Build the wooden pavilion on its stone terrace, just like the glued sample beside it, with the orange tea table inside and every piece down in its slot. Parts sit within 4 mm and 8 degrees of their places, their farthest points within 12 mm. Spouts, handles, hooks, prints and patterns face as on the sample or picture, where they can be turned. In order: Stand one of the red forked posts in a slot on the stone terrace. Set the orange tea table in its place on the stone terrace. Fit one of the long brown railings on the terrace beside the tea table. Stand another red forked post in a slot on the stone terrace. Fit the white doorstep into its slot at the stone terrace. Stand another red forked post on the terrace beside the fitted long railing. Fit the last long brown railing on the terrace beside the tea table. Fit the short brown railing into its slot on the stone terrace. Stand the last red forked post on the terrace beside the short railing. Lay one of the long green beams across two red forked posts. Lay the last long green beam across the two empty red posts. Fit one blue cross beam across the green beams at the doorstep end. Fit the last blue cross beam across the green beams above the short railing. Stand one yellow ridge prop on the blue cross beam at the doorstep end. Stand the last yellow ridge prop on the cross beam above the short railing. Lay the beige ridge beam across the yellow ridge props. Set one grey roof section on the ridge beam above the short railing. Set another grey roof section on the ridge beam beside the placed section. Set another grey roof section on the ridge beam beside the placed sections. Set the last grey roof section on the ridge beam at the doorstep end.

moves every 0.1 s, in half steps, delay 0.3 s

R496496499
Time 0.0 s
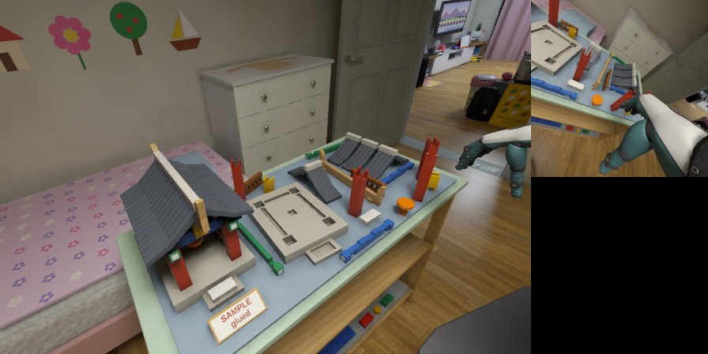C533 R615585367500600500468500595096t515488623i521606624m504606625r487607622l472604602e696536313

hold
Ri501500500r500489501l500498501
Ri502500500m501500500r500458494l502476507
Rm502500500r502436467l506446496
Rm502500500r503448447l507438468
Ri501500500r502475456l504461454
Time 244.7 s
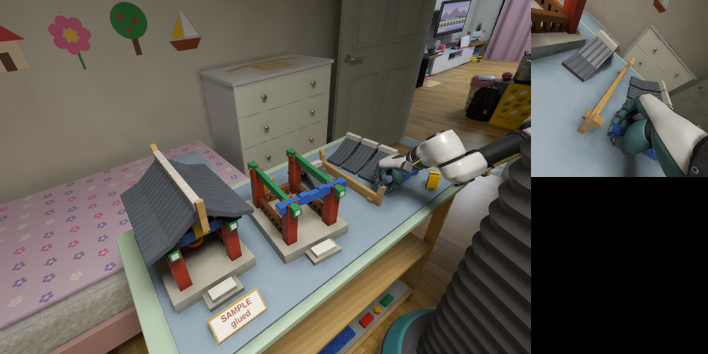C533 R587626417500599510448492585015t515531624i524561625m506562625r490543556l478542551e678561396

hold
hold
hold
Rt501508498i499496499m500496498
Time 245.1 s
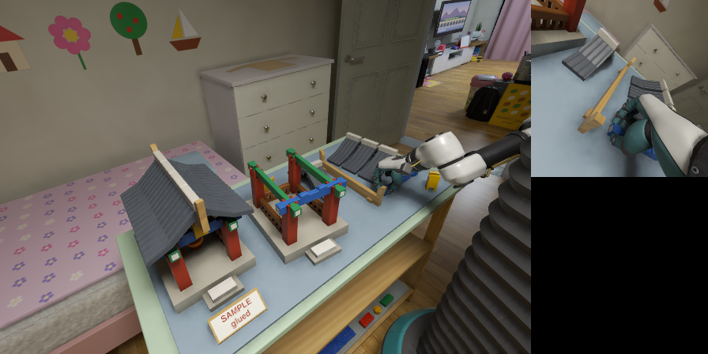C533 R587627418500599510448492585015t515531624i524561625m506562625r490543556l478542551e678561396

Rt499500500i500499500m500499500
Rt500498500i500502500m500502500
Rt500496500i500504500m500504500
Rt500494500i500508500m500508500r500499502l500499501
Rt500494500r500497503l501498505
Rt500497500m500504500r500499505l500499503
Rr500499503l501498505
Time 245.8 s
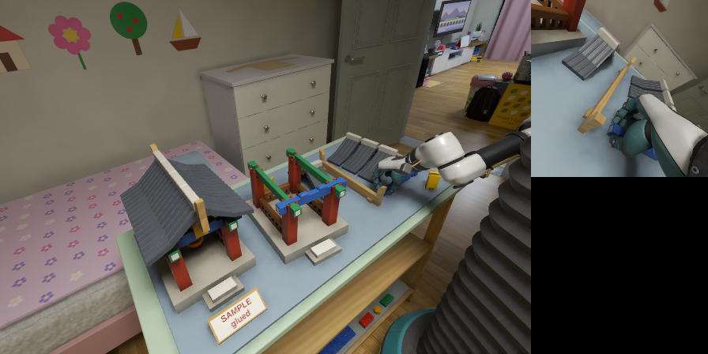C533 R587627418500599510448492585021t515528624i523564625m506565625r490543556l478542551e678561396

R497488497r500501504l501499504
R497468497r500499505l501499504
R505460503500500498500r500499505l500500502
R515464511500498494500l500500501
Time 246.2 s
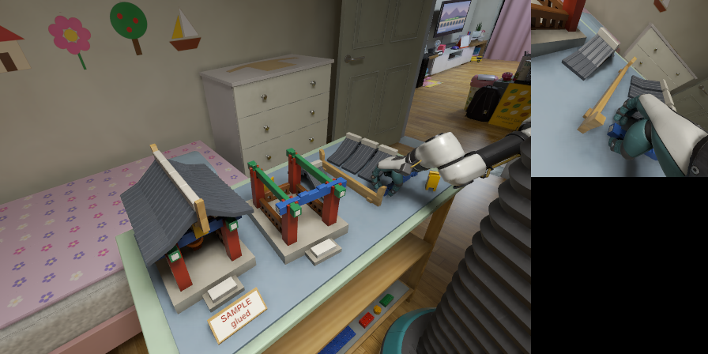C533 R587627418500599510448492585031t514524624i524570625m506570625r490541561l478540556e678561396

R533474523503498487500t501503500i500499500m500498500r500500501
R546478534503496481500t501511498i500495499m500495498r500500498l500500499
R553484540505496478500t501505499i500498499m500497499r500501500l501500500
R553488538505496478500t501512497i499494499m500494498r500500498l500500498
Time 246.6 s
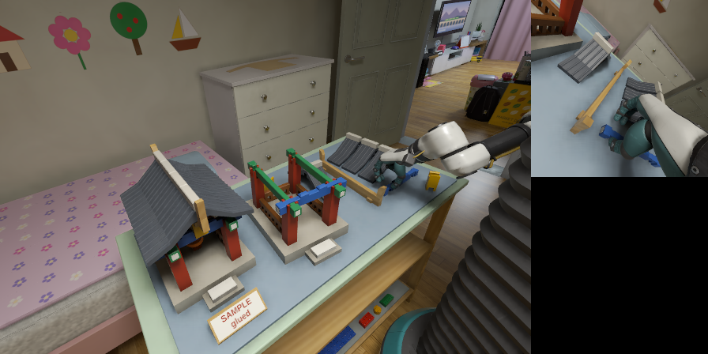C533 R589620419503599510447493585031t515524624i524570625m506570625r490540566l479539559e679559400

R545492532504498483500t500495501i500501501m500501501r500500501l500500501
R533494523503498487500l500500501
R520496514502498491500t499492502
Rr500500501
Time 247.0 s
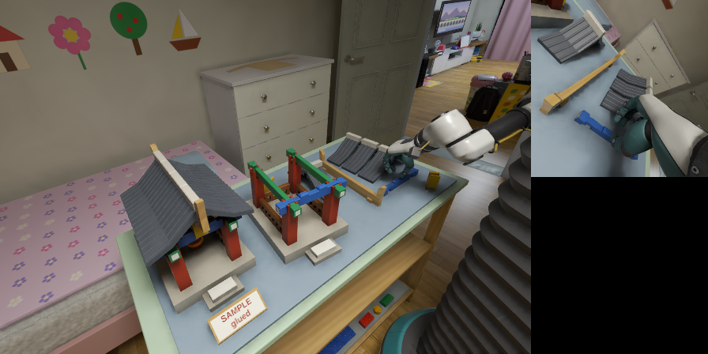C533 R600618427517598513444498583016t516534622i523565624m506565624r490540565l479539558e683552411

R502498500501500498500
hold
hold
R497512497
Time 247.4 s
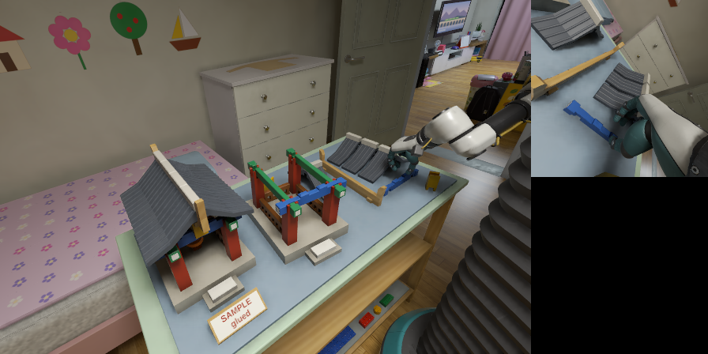C533 R604618430521597514444501583026t515526624i524567626m506567625r490540566l479539559e684547417

R497526497500498502500
R497538497
R500540498
R500532498
